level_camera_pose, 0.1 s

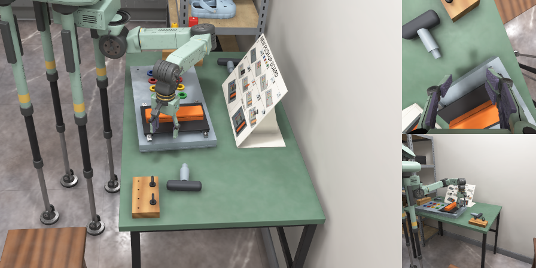R -62 1078 1299, 0 100 1, -91 0 42, 70. Base. Camera 1197, 4 64 77, 100 -6 0
R485770575500600501409500542070 B500500500

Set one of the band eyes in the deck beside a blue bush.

R484770573500600500415500553070
